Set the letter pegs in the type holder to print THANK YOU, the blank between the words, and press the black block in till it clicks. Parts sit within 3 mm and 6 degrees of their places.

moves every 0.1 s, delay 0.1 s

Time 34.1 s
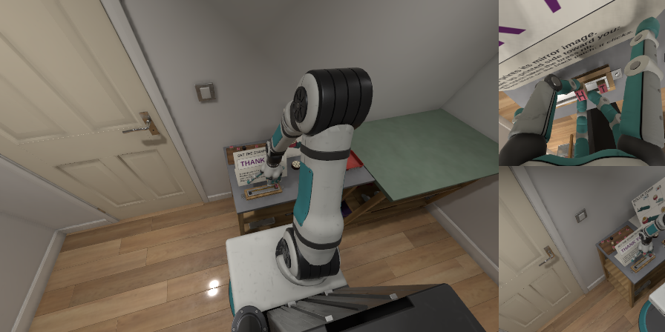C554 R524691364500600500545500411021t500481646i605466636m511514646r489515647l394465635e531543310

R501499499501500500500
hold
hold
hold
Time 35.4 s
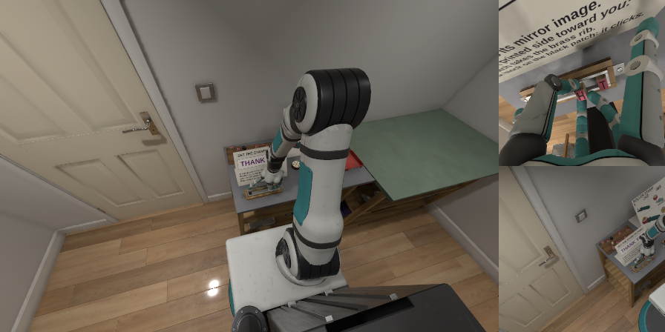C554 R524695359500600499549499413021t500481646i605466636m510514647r489515647l394465635e531543310

R501503499
R501502498
R501501498
R501500497
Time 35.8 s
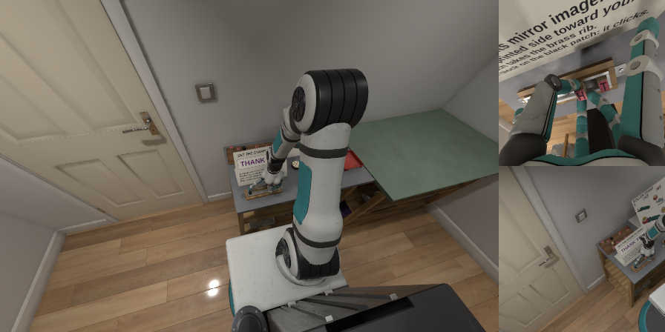C554 R524697359499600499550500413021t500481646i605466636m510514647r489515647l394465635e531544312

R501500497
R501502499
R501504500
R501504500
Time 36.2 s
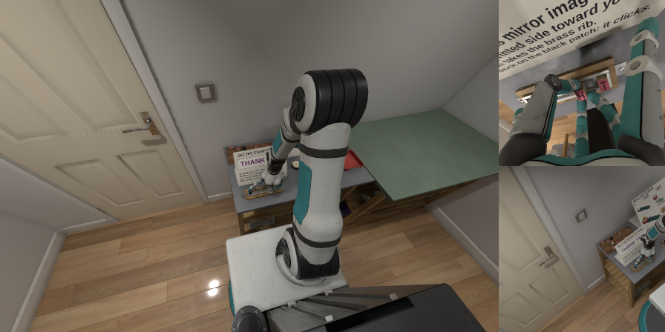C553 R524697358499600499550500413021t500481646i605466636m510514647r489515647l394465635e531544312

Rt500501500i502499498m500500499r501498499
R501500499i501500499m500500499r500499500
R500501499t500499500i501500500m500501500r500501500
Rr499501500
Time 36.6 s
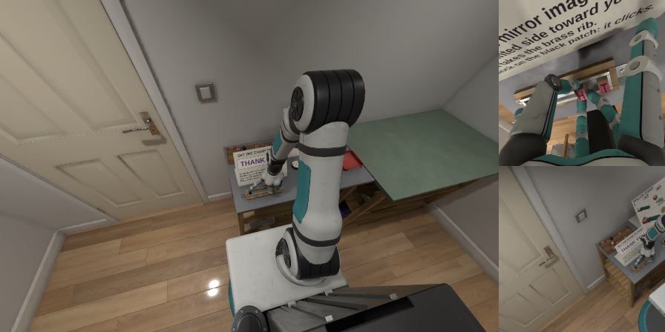C553 R525699358499600499550500413021t500481647i605466636m511514646r489514647l394465635e531545313

Rm501501500r499502500
Rt500499500m501502501r498502501
Rt500497500m503503501r497504501
R501500499t500496500m503504501r496505501
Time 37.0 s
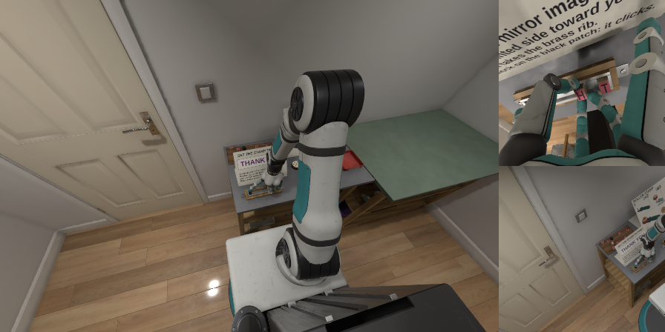C553 R524699358499600499550500413022t500479646i605466636m511515646r489515646l394465635e530545313

Rt500498500m504505501r495505501
Rm504505501r496505501
R501500499t500501499r497504501
Rr500500501
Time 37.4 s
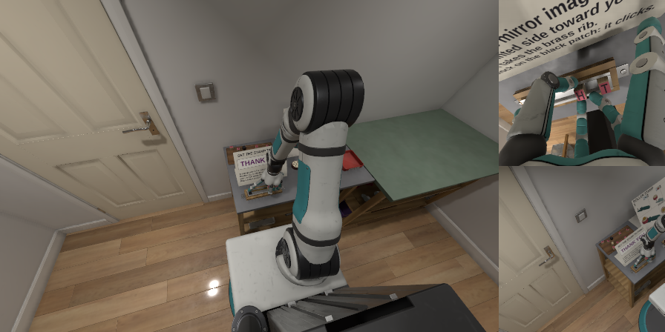C553 R524699358499600499550500413030t500476647i606466635m512518646r486519647l394465635e531545313

Rt500501500m503503502r501499500
Rm503503502r502498500
hold
R501499499
R501495499500501500500
R501489500
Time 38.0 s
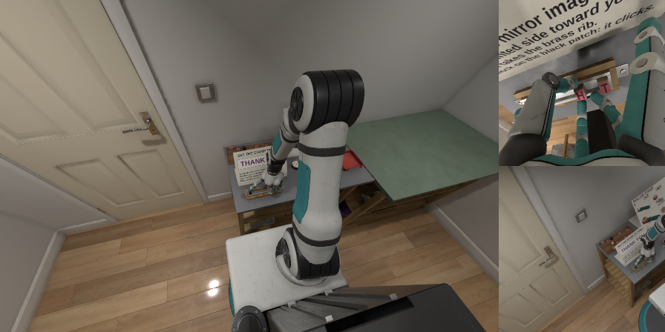C553 R524699358499600499550500413030t500477646i606466635m514519646r486519647l394465635e531545313

R500479504500502500500i501499499m500501500r499501500l498499498
R499469508500504500500t500499500i504498496m499499499l496499496
R497459517500505500500i506498495m498498499l495498496
R495453524500506500500r500500499l495499496
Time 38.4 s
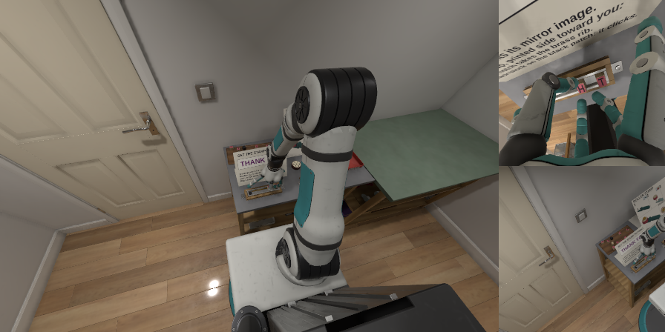C554 R524690360499600499546499411032t500477646i607465635m515521647r486519647l393465634e531541307

R494451530500506500500i504499497l497499497
R494451533500506500500
R493453537500505501500l499500499
R491457540499503501500
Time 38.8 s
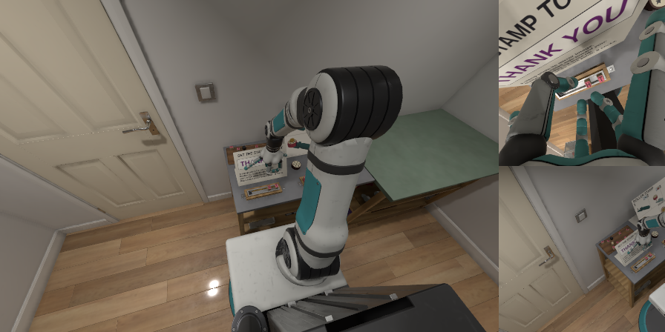C553 R522672371500600500540500408031t500477646i612464630m514519647r486519646l388464630e532538299

R490465546499501501500
R489475552500498502500
R489488555500496502500
R489501555500495502500
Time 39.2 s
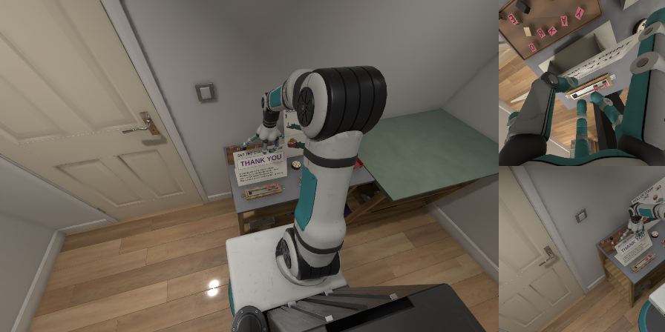C553 R517655389498600499536499407031t500477646i612464630m514519646r486519646l387464629e531541306

R489517549500495502500
R491531541500495502500
R494544532500494501500
R496551524501493501500
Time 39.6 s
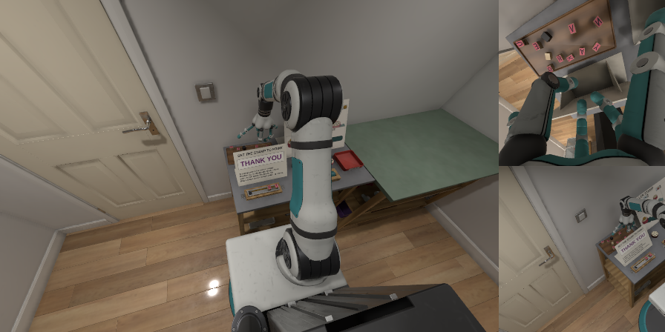C554 R512661413495600497544499410031t500476646i612464630m514519646r486519646l387464629e528554324

R498552512501493501500
R501549502501494501500
R503541496501495500500
R503531495501496500500
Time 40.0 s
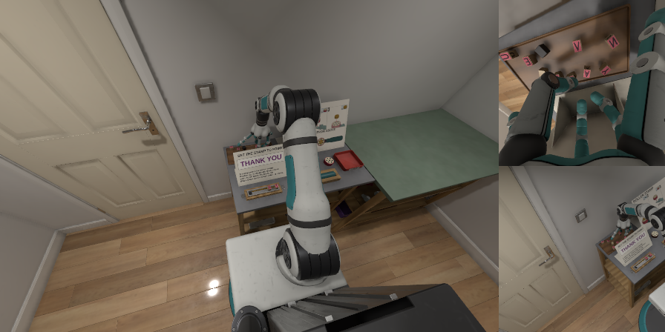C554 R510683420495600496553499415031t500476646i612464630m514519646r486519646l387464629e526567336

R502520495
R501512496501499500500
R501504498
R501501499
